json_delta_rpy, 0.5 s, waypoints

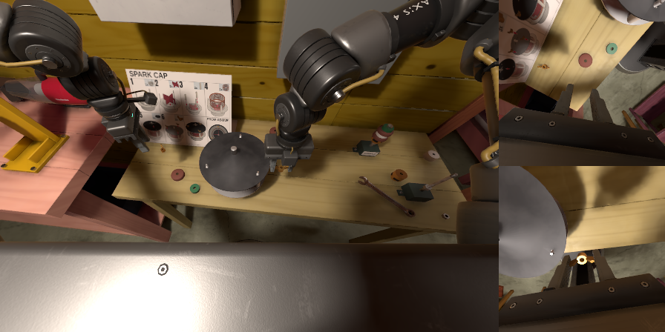R 373 -92 199, -1 0 -100, 0 -100 0, 41. L 451 330 212, 0 0 -100, -96 -27 0, 32. Base. Camera 119 0 617, 53 0 -85, 0 -100 0

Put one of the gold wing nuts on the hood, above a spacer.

{"right": {"position": {"x": -7.1, "y": 65.9, "z": -16.4}, "rotation": {"roll": 0.2, "pitch": -0.4, "yaw": 3.0}, "grip": 0.28}, "left": {"position": {"x": 0.0, "y": 0.2, "z": 0.0}}}
